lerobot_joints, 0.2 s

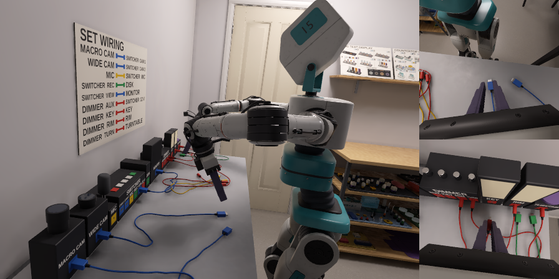R joints 90 29 -97 72 81 -66 35, 649 -170 67, 33 7 -94, 18 -98 -1, 12. L joints 107 67 -117 111 116 -86 -113, 318 286 81, -37 -20 -91, -47 88 0, 21. Torso joints 376. Base. Camera 146 1069 468, 28 -93 -23, -95 -31 9
{"right_j1.pos": 89.8, "right_j2.pos": 28.9, "right_j3.pos": -97.4, "right_j4.pos": 71.6, "right_j5.pos": 81.2, "right_j6.pos": -66.2, "right_j7.pos": 35.4, "right_grip.pos": 9, "left_j1.pos": 107.0, "left_j2.pos": 67.0, "left_j3.pos": -117.2, "left_j4.pos": 111.0, "left_j5.pos": 115.7, "left_j6.pos": -86.1, "left_j7.pos": -113.1, "left_grip.pos": 17, "t1.pos": 376.3, "forward.pos": 0.0, "left.pos": 0.0, "turn_left.pos": 0.0}

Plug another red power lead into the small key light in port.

{"right_j1.pos": 88.3, "right_j2.pos": 25.1, "right_j3.pos": -97.8, "right_j4.pos": 64.3, "right_j5.pos": 82.2, "right_j6.pos": -64.2, "right_j7.pos": 30.6, "right_grip.pos": 0, "left_j1.pos": 107.2, "left_j2.pos": 67.1, "left_j3.pos": -117.0, "left_j4.pos": 111.1, "left_j5.pos": 115.9, "left_j6.pos": -86.3, "left_j7.pos": -113.0, "left_grip.pos": 17, "t1.pos": 374.7, "forward.pos": 0.2, "left.pos": 0.0, "turn_left.pos": 0.0}
